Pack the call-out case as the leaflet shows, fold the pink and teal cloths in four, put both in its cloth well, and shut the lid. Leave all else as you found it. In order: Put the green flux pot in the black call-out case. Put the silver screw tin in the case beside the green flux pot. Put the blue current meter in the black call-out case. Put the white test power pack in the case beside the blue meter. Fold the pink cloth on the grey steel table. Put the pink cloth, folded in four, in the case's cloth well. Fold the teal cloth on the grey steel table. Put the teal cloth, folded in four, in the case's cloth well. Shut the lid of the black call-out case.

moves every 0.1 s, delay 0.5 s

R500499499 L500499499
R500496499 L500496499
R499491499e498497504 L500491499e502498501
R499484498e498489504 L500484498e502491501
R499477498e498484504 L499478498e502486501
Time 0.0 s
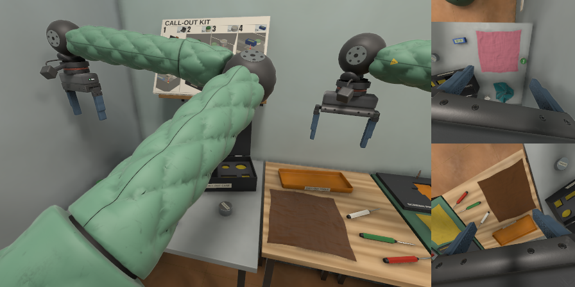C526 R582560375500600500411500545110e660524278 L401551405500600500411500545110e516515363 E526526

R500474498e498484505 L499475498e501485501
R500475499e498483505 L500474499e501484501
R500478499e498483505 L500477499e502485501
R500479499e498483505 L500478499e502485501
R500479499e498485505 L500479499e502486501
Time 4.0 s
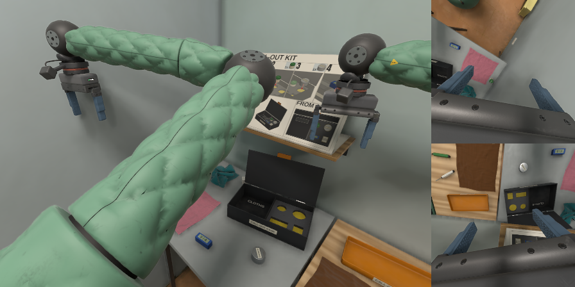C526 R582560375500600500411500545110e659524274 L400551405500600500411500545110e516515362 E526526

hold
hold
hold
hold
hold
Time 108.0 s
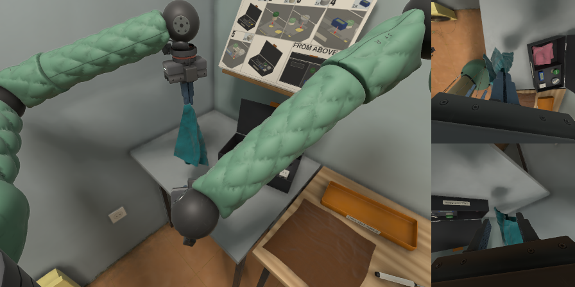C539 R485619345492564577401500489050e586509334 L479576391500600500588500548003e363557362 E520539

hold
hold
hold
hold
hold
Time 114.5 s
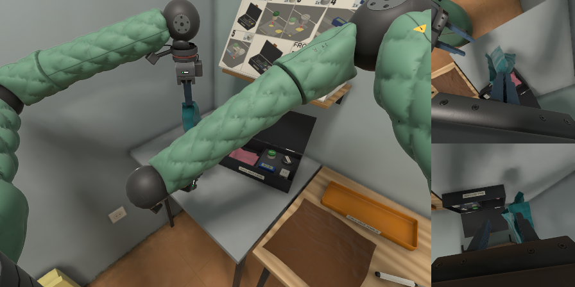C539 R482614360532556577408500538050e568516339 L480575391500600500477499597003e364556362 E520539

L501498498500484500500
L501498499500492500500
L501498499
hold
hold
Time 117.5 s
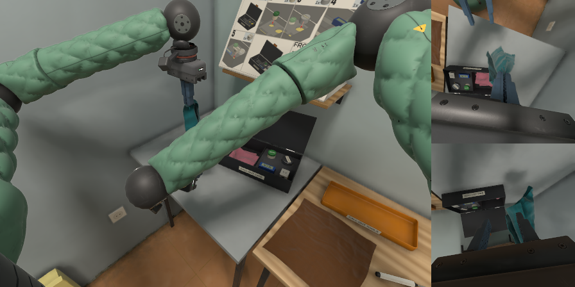C539 R482614360532556577408500538050e568516339 L480575391499600500423500564003e363554361 E520539

R516502524504501498500
R519503530505500498500
R517502529
R514501526502500500500
R512502523
R510502520500500500497
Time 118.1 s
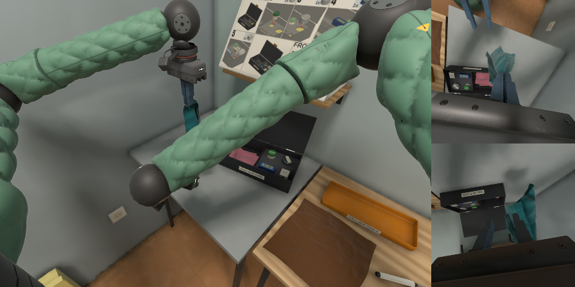C539 R485615365532554578408500538036e571515338 L480575391499600500423500564003e363554361 E520539

R508502517500500500497
R507502515
R504500507
R502498501
hold
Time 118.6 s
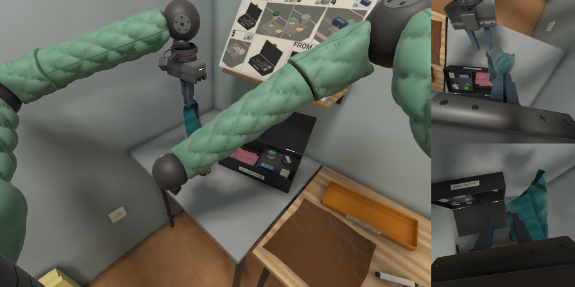C539 R492617380533550580408500539036e576514337 L479575391499600500423500564003e363554361 E520539

R501498498500500500467
hold
R500499499
R500499499
hold
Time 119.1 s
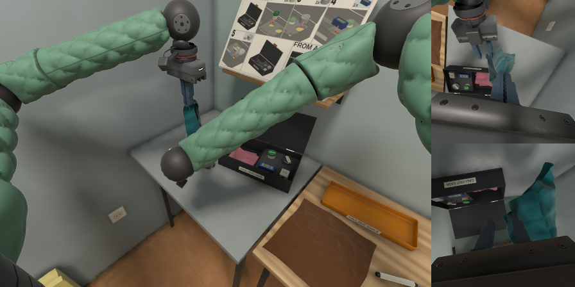C539 R495618385533550580408500539033e578514337 L479575391499600500423500564003e363554361 E520539

hold
hold
hold
hold
hold
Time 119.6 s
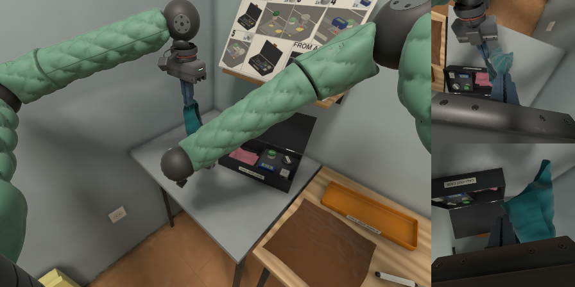C539 R495618385534550580408500539002e577515337 L479575391499600500423500564003e363554361 E520539

hold
L500498498
R500498495498497499500 L496499497501505500500
R500497490494494499500 L491500496501511500500
R500495484488491499500 L484502495500520500500
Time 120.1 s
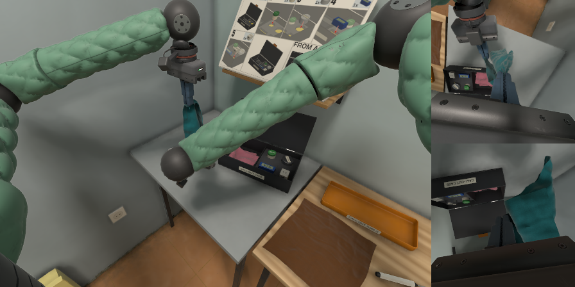C539 R495618385534550580408500539002e578514337 L479575391499600500423500564003e363554361 E520539

R500493479484487499500 L477504494500528500500
R499491476482485498500 L474507494500532500500e477503480
R497490474480484498500 L474509494500534500500
R495490473479484498500 L474510494500535500500
R495488473479483498500 L475512495500535501500
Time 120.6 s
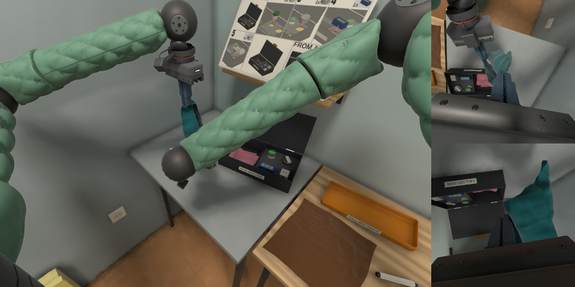C539 R495617382529555578406503533002e581511335 L476576390500600501432499573003e359555358 E520539

R494487473480484498500 L478513495500534501500
R493487473480484498500 L479515495500535501500
R490487473480484498500 L479518494500535500500
R487489472480484498500 L479520492500535500500
R481493467480484498500 L476526487500535500500
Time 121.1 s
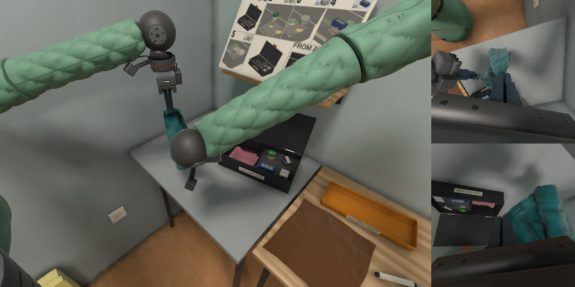C539 R493613370512579560401513502002e595503329 L462581388500600501486499599003e346557347 E520539

R475497463480483498500 L473532483500535501500
R473501464480483498500 L475537482500535501500
R477507470481485498500 L481541485500533500500
R485521480487491499500 L488543489500521500500
R493535490495496500500e486528513 L493543493500509500500
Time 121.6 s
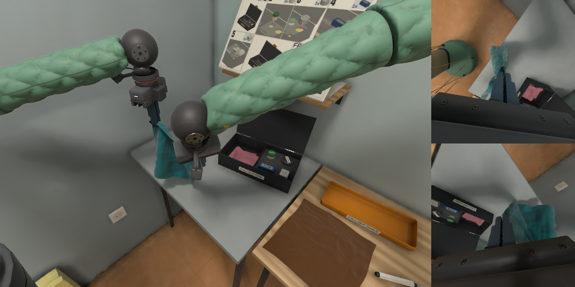C539 R487608356501596530406511468002e600502327 L450592385500600501549500587003e336559334 E520539

R503541500 L503542500e503508504
R512538509 L512538509e511510517
R523530520 L523529520
R531520528 L531519529
R536514533 L536513533
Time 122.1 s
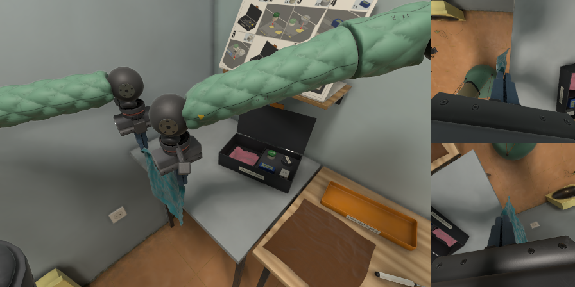C539 R476614342500600500417500445002e593515335 L440614379500600500585500552003e328560322 E520539

R536511533500500500500 L536510533
R535510532 L535510533
R534510532e519512495 L534510532e536515536
R534513531e518513495 L534512531e537514534
R531514529e515516497 L531513529e535514530
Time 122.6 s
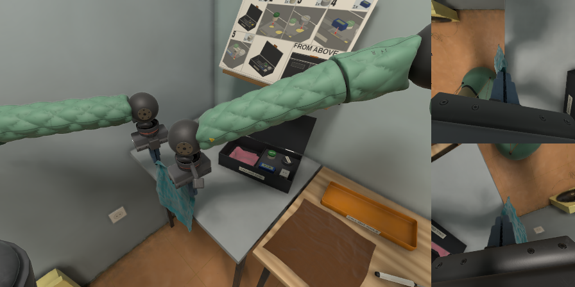C539 R484630349500600500417500444002e599523335 L448630386500600500586500552003e336566332 E520539

R532516529e515519497 L531516529
R531516528e512519498 L531516529
R531516529e511519498 L531516529
R529516527e508519499 L529515527
R524512521 L523512521
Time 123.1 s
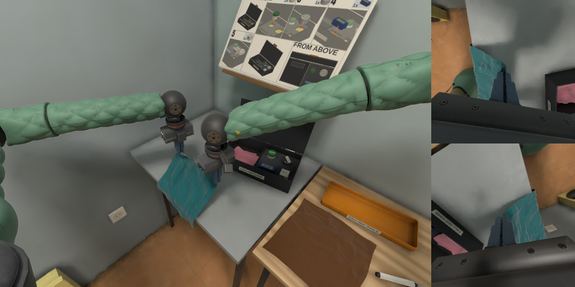C539 R502637367500600500417500444002e611529331 L466637404500600500586500552003e352574350 E520539

R516506514 L515507513
R507502506 L508502506
hold
hold
hold
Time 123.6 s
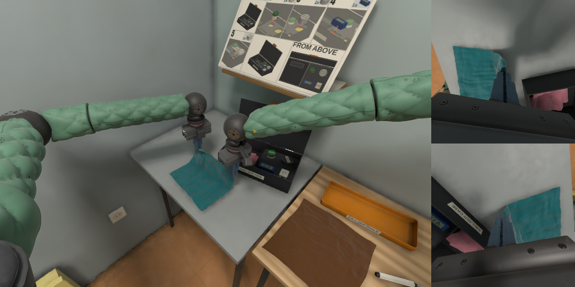C539 R520647384500600499417500444002e620537328 L484647421500600500586500552003e372581364 E520539

R501499499 L501499499
hold
R501499499 L501499499
L500499500
hold
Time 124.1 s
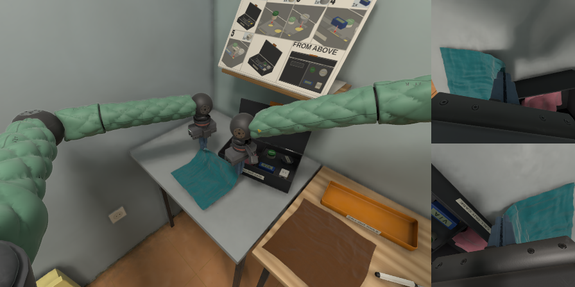C539 R523649387500600500417500444002e620538328 L486649424500600500586500552003e375582366 E520539

hold
hold
hold
R495497494 L496496495
R487494489500501500500 L490493490500501500500
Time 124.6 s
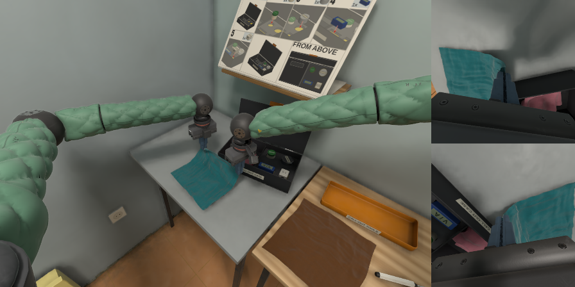C539 R523649387500600500417500444002e620538327 L486649424500600500586500552003e375582365 E520539

R476491481500502500500 L480491484500502500500
R468490475500502500500 L473490478500503500500
R465493472500502500500e479500510 L468494475500503500500
R465499472500503500500e477503511 L468500475500503500500
R468507474e475509512 L471509477
R469515475500502501500e475513512 L475517480499502501500
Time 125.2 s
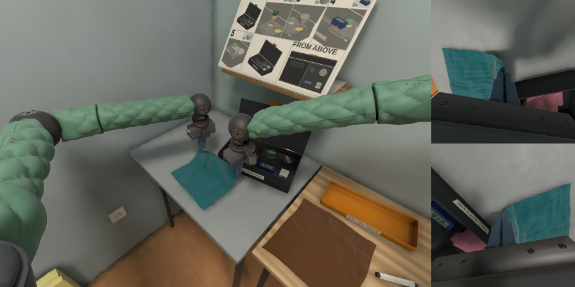C539 R520648385500600500417500445002e619537328 L484648422500600500586500551003e372582364 E520539

R474520479500502501500 L480522484500503500500
R478522482500502500500 L483523486500502500500
R482522485 L487522489
R486523488500501500500 L491521492500501500500
R493523492 L497521495500501500500
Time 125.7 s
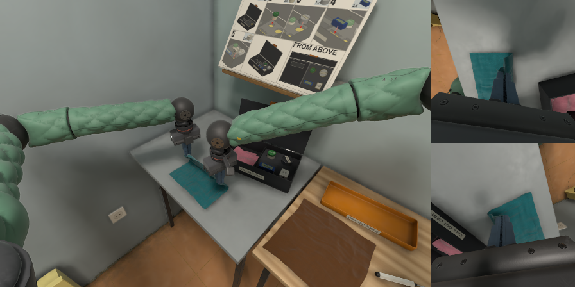C539 R501648371501600500414501449002e606537334 L467649410500600501588500547003e355579352 E520539

R498521496 L501519498500500501500e507507505
R502517499 L504516500
R504514500 L504511501500500501500
R503507500 L502506499
hold
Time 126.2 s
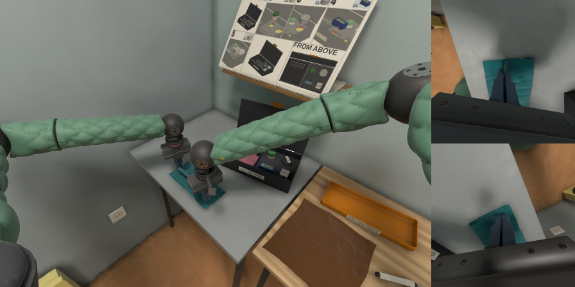C539 R491660363501600500413501451002e599543338 L460661405500600500590500544003e351580347 E520539

L500503499
hold
hold
R501501499500500500513 L500503499499500500512
R500501499 L499503498
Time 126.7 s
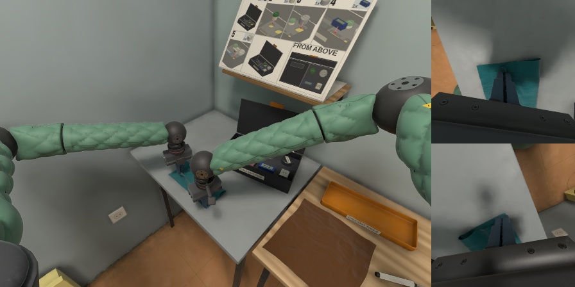C539 R491668363500600500413500451002e597549339 L461668406499600500590501544003e353583349 E520539

R498501498500500500527 L497503497500500500526
R496501496 L494503496
R495500495500500500505 L492503494500500500504
R494500494 L492503494
R494500495 L494502495
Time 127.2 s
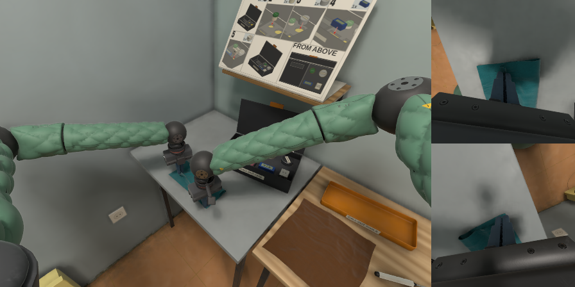C539 R491668364500600500413500451005e597550339 L461668406499600500590501544012e353583349 E520539

R494497495 L496496496
R495494495 L499488497
R493490493 L502479497500498500500
R491485492 L505474496500494500508
R497479492500503500500 L507479494500484500500
